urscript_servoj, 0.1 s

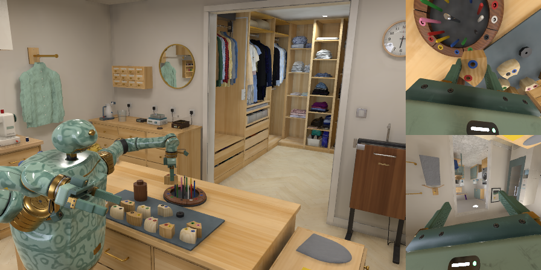R joints 53 140 -21 143 82 -22 57, 401 -354 1296, 96 6 -29, -12 97 -21, 110. L joints 103 103 -87 104 -130 120 -23, 317 573 1018, 0 -1 -100, 28 -96 1, 49. Torso joints 312. Base. Camera 767 -1070 1671, -16 96 -23, 99 17 1
servoj([0.9290, 2.4477, -0.3629, 2.5028, 1.4346, -0.3861, 0.9959]) # right
rq_move(0) # right
servoj([1.7964, 1.7973, -1.5241, 1.8227, -2.2647, 2.0939, -0.3986]) # left
rq_move(140) # left
set_torso([0.312])
set_base([0.000, 0.000, 0.0000])

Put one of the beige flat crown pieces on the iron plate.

servoj([0.9279, 2.4472, -0.3626, 2.5023, 1.4344, -0.3862, 0.9961]) # right
servoj([1.7838, 1.6518, -1.4437, 1.6248, -2.3497, 2.2065, -0.1884]) # left
rq_move(166) # left
set_base([0.000, 0.000, -0.0001])
